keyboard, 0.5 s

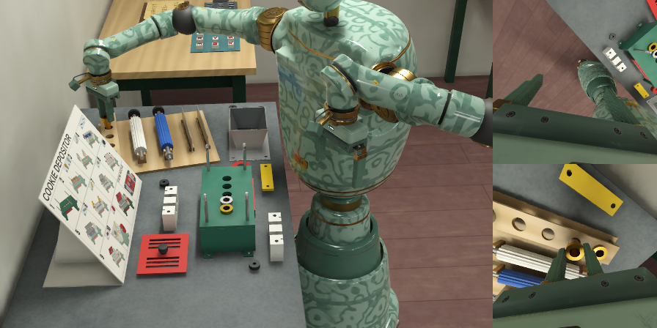R -461 1033 1826, 0 100 -1, -72 1 69, 30. L 173 793 1161, 1 100 0, -54 0 84, 110. Base. Camera 1125, -1 56 83, 100 2 0

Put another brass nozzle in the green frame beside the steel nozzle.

R> d42 r77 s46 q6 x10
